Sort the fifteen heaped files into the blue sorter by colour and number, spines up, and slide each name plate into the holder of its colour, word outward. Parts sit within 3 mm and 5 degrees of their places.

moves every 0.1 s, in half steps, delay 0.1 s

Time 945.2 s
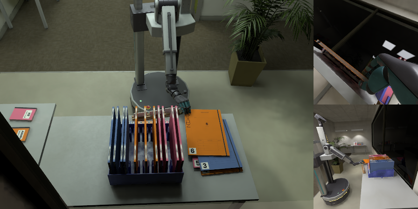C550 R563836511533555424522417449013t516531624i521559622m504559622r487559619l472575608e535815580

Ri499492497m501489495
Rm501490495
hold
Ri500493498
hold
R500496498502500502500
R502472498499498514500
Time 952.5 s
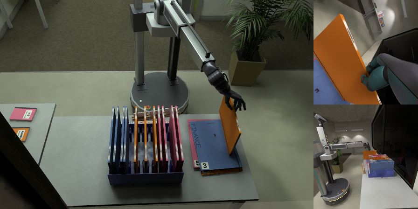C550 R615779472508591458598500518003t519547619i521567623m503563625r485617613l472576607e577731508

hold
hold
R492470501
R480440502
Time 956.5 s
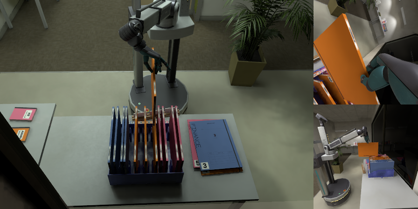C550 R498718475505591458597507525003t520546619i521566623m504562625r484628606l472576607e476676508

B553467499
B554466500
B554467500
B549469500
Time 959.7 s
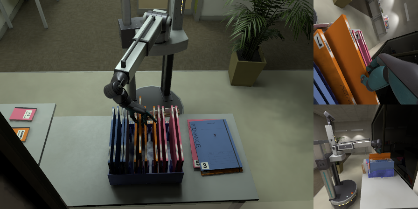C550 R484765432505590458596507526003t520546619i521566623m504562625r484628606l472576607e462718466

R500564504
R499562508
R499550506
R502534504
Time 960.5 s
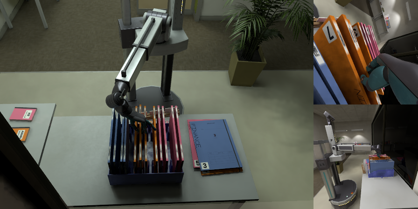C550 R484781433505590458596507526003t520546619i521566623m504562625r484628606l472576607e462731468

hold
hold
hold
Rt498498502i500502500m500509500r499510491
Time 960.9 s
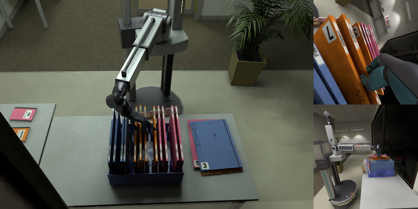C550 R484781433505590458596507526003t520546619i521566623m504562625r484628606l472576607e462731468

Rt496497503i500503500m500508499
Rt495497503i500504500m500508499r499509491
Rt496501500m500504500r499506493
R500502498t500502499i500499500m500499501
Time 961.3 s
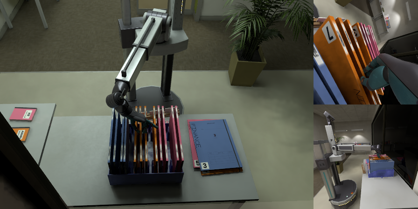C550 R484780433505590458596507526012t515543622i521570624m504571624r483639596l472576607e462731468

Rt502502499m500497501r500503496
Rt503501499
R500500500t503502498i500498500
Rt502501497i500497499
Rt501500498i500496499
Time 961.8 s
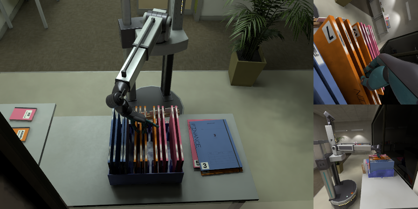C550 R484781433505590458596507526008t518545620i521569624m504568625r483642593l472576607e462731468

Rt500500497i500495499
Rt500503496i500493499
R500494500t497490503i500501500m500494498r502486514l500498500
R502464500t498497501i500495499m500492497r505458527l500494500
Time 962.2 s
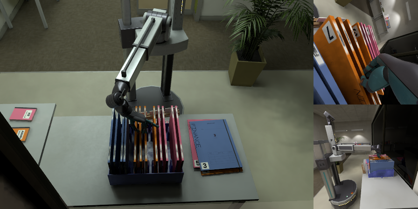C550 R484781433505590458596507526007t518544617i521565623m504567625r483642593l472576608e462731468

R510432501t500510496i499488497m500489496r505457524l500491500
R542424500t504528484i499480494m501488495r503466513l500490500
R580436502t499488504i500505501m500501501r501492503l500498500
R616456503t498485506i500505501r500498500l500497500
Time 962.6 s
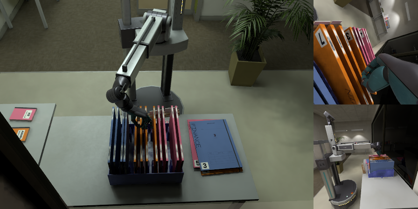C550 R489768434505590458596507526000t517550615i521558621m504555620r488597619l472566608e470719468

R634472505t499492504i500502501m500504502r500497500l500498500
R642478504t502514494i500492498m500496499r500492500
R640480504t500497501i500501500m500501500r500499500
R622482504t500495502i500502501r500498500
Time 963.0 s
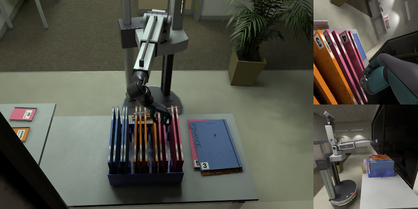C550 R514762434505591458596507526003t516541619i521560622m504559622r488594620l472564608e488715469

R594486503t499489504i500503501m500504501r499484501
R552492501r500469500
R518496500
hold
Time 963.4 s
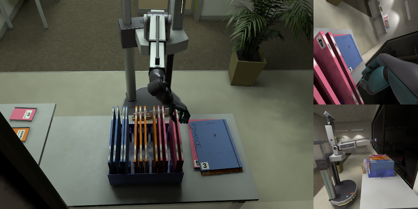C550 R534759435505591458596507526011t515535621i521561622m504561623r487572621l472564608e506712470

Rr500494499
hold
hold
R498502498r500499500
R496502498
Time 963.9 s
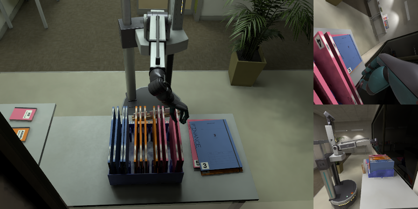C550 R534759435505590458596507526011t515535622i521561622m504561623r487562619l472564608e506713470

hold
hold
R500500498
hold
B497500500
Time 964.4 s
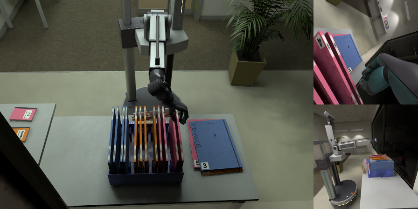C550 R534759435505590458596507526011t515535622i521561622m504561623r488562619l472564608e505713470

B488499500
B474499500
B461498500
B450498501
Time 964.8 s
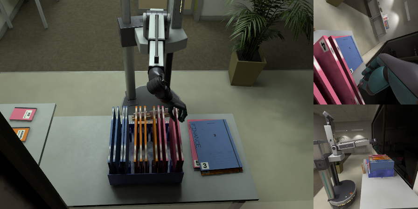C550 R531760444505591458596507526011t515535622i521561622m504561623r488562619l472564608e503713479

B443497501
B438497500
B436497500
B437497501
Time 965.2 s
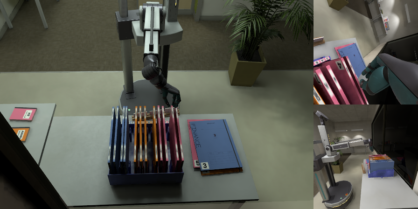C550 R524759468505590458596507526011t515535622i521561622m504561623r488562619l472564608e496713503

B443497501
B451498500
B462498500
B475499500
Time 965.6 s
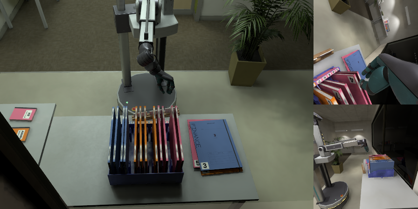C550 R519759489506590457596507527011t515535622i521561622m504561623r488561619l472564608e490713523

B489500500
hold
hold
hold
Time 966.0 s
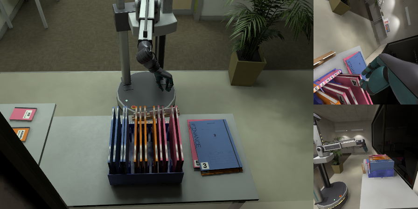C550 R518760491505590458596507527011t515535622i521561622m504561623r488561619l472564608e490713526

hold
R500500500
hold
hold
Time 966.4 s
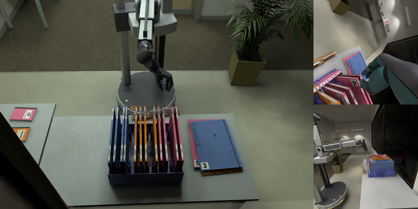C550 R518759491505590458596507527011t515535622i521561622m504561623r488561619l472564608e490713526

hold
hold
R501524506499514492500t500496500i500504500m500504500r500504500l500504500
R507550515498528482500t500492500i500507500m500507500r500507500l500507500
R510568523497540474500
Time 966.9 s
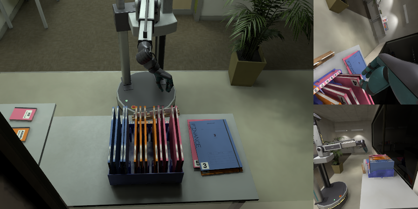C550 R519764492507590456599501517018t515531622i521564623m504564623r487565619l472567608e489719531

R509576529497546472500
R509580533497548472500
R510576537497546472500
R510572541497542474500
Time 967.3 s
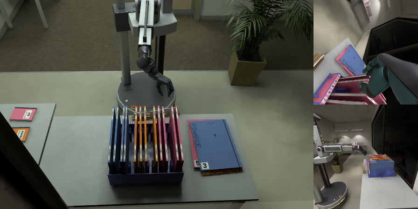C550 R521780499509587452597481484026t515527622i521568622m504568623r488568619l472570608e489738548

R510570543497540474500
R508568543496540476500
R508566543496538476500
R508564543496538478500
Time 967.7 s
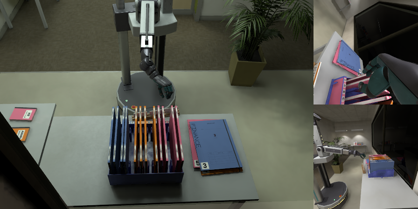C550 R523792506510584447586466461026t515527622i521568622m504568623r488568619l472570608e491751562

R510564543496538478500
R510564543496538478500
R508562541496536478500
R508558539498534478500
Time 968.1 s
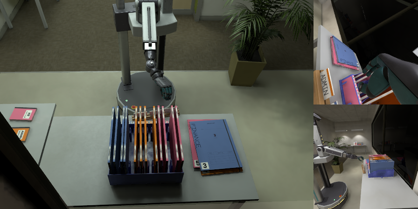C550 R525807517509581442562450440026t515527622i521568622m504568623r488568619l472570608e499769583

R509554535498530480500
R507550533498530482500
R507548531500528482500
R507550531500530482500
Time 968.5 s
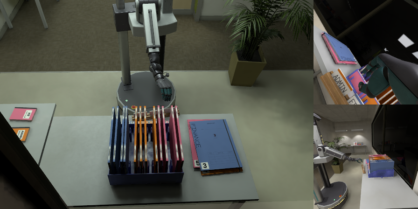C550 R527818524507579439540441429026t515527622i521568622m504568623r488568619l472570608e505781593

R509554533498532480500
R508560539498536480500
R506560537498536480500
R505552533500532482500
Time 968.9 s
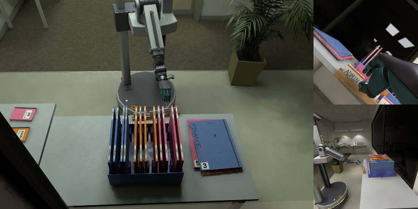C550 R529829532504577436513436424026t515527622i521568622m504568623r488568619l472570608e514793603

R502534520499522488500
hold
hold
hold
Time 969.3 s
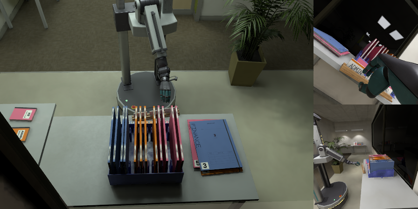C550 R529834535502576435502435424026t515527622i521568622m504568623r488568619l472570608e517797605

hold
R499528488
R500556478
R501564470
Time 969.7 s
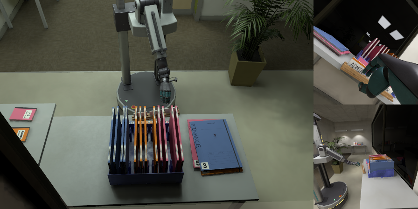C550 R529839533502576435502435424026t515527622i521568622m504568623r488568619l472570608e518802603

R501554468
R499534468
R499512470
R501500474
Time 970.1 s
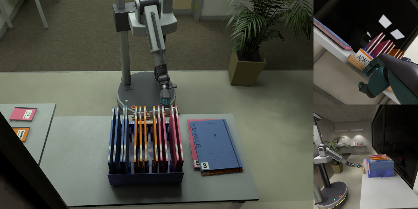C550 R529847527502576435502435424026t515527622i521568622m504568623r488568619l472570608e518809596

R500500476
R500500476
R500500476
R500500476
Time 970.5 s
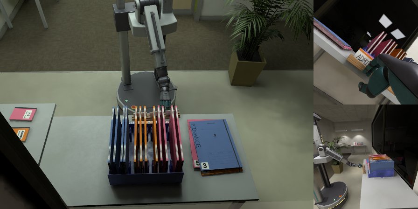C550 R529847522502576435502435424026t515527622i521567622m504568623r488568619l472570608e519810592

R500500478
R499500486i500501501
hold
hold
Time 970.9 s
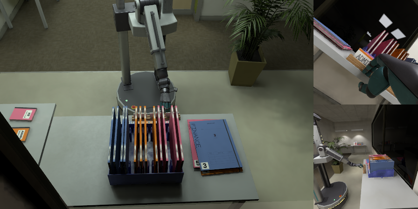C550 R529847519502576435502435424026t515527622i521568623m504568623r488568619l472570608e519810590

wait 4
R500502500
hold
hold
hold
R498488524
R497470548
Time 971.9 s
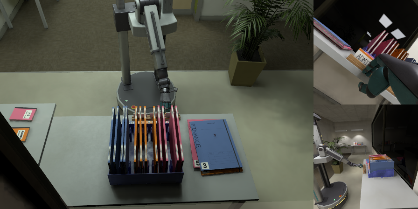C550 R529847519502576435502435424026t515527622i521568623m504568623r488568619l472570608e519810590

R498442544
R498420524
R499414510
R500422504
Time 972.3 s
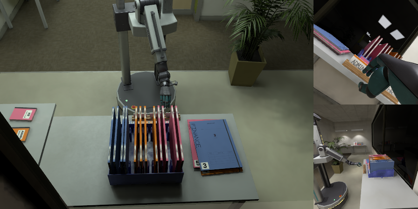C550 R529833528502576435502435424026t515527622i521568623m504568623r488568619l472570608e518795599

R500452500
hold
hold
hold
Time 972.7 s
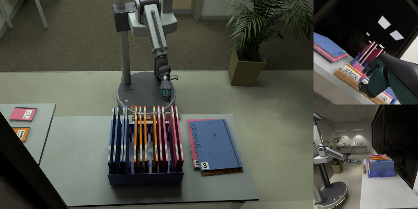C550 R529825528502576436502436424026t515527622i521568623m504568623r488568619l472570608e518790600

R524494500499486508500t500499500i500501499m500502500r500502500l501502500
R548486501496472518500t500495500i500505499m500506500r500505500l501504500
R566480501494460523500t500493500i500507499m500507500r500507500l500506500
R570478501493452527500i500506500
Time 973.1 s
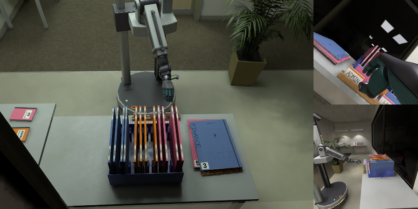C550 R536823528504575434517435426032t515524622i521571623m504571623r487572619l473573608e519788599

R558476502493448529500
R536476500493448529500
R512478499493450527500l500501500
R494478497493454525500
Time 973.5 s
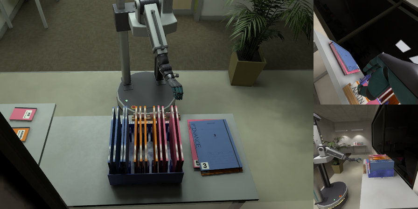C550 R547818528511574433555439443040t515520622i521575623m504575623r487576619l472577607e515782595

R484482498496458524500
R482486498496464520500
R486492499499476514500
hold
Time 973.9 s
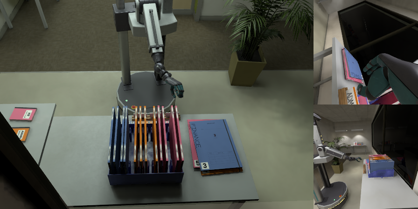C550 R544814528518573434577448463040t515520622i521575623m504575623r487576619l472577607e507777590

hold
hold
hold
B506502500
B516505500
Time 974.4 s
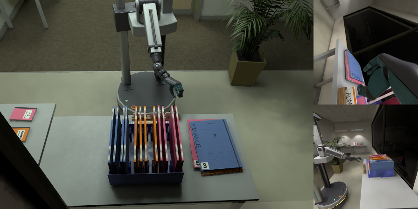C550 R544814529518574435579449465040t515520622i521575623m504575623r487576619l472577607e507777589

B526508500
B535511500
B544514500
B551516500
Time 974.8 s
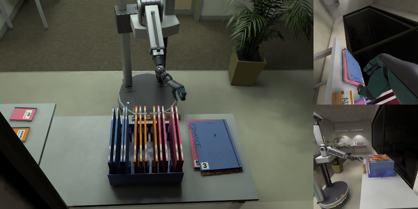C550 R551814517518574435579449465040t515520622i521575623m504575623r487576619l472577607e515777576

B557518500
B562520500
B565521500
B567521500
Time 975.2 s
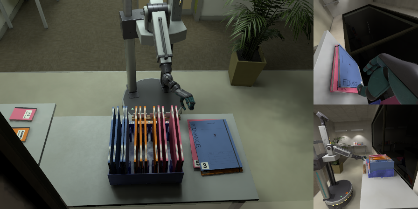C550 R564814495518574435579449465040t515520622i521575623m504575623r487576619l472577607e529777553

B567521500
B565521500
B561520500
B556518500
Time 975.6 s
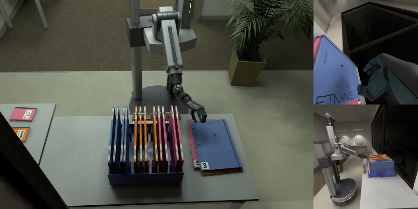C550 R579814471518574435579449465040t515520622i521575623m504575623r487576619l472577607e544777529

B550516500
B543513500
B534510500
B525508500
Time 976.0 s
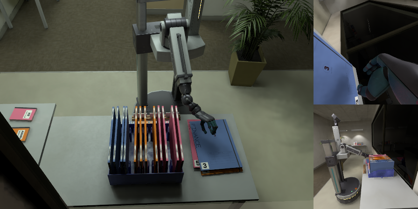C550 R590814452518574435579450465040t515520622i521575623m504575623r487576619l472577607e553777512

B515505500
hold
hold
hold
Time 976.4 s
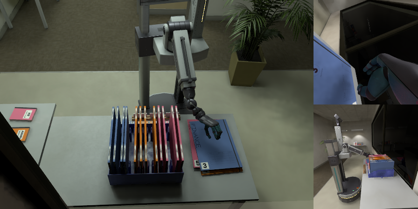C550 R593814448518574435579450465040t515520622i521575623m504575623r487576619l472577607e555777509

hold
hold
hold
hold
